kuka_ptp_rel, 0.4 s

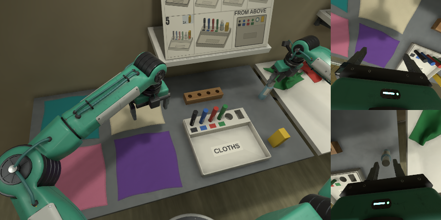R joints 118 76 -115 82 -85 88 -165, 567 -626 938, 8 -1 -100, -17 -99 0, 42. L joints 102 17 -86 87 101 -98 71, 591 10 1008, 0 0 -100, 0 -100 0, 110. Torso joints 517. Base. Camera 220 166 1601, 49 -29 -82, -43 -90 6

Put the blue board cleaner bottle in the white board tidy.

R: PTP_REL {A1 -2.00, A2 0.03, A3 -0.32, A4 -0.07, A5 -0.14, A6 -2.31, A7 -0.09}
